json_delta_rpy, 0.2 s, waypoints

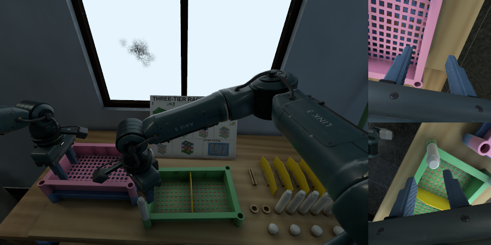R 410 -33 213, 1 0 -100, 94 35 0, 40. L 581 175 215, 0 0 -100, -92 39 0, 50. Base. Head -22 37. Camera 110 -32 666, 75 -29 -60, -37 -93 0

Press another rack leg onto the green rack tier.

{"right": {"position": {"x": -12.4, "y": -43.2, "z": -0.9}, "rotation": {"roll": -0.1, "pitch": 0.2, "yaw": 0.0}}, "left": {"position": {"x": 0.0, "y": -0.2, "z": -0.1}}, "base": {"forward": -0.1, "left": -0.1, "turn_left": 0.0}}
